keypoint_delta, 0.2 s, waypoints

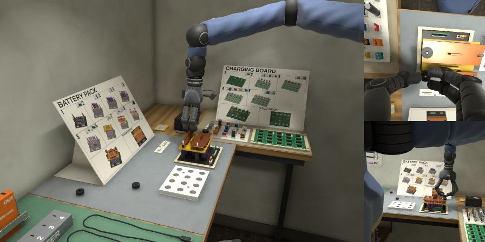R 50 435 1069, -2 100 -3, -31 -3 -95, 12, tips 0 -18 158, 15 16 160, -15 17 161. Base. Camera 1320, 0 35 94, 100 -1 0

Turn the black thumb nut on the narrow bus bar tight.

R500501500503499482496499513t500504498i500496498m500495498 B500500500
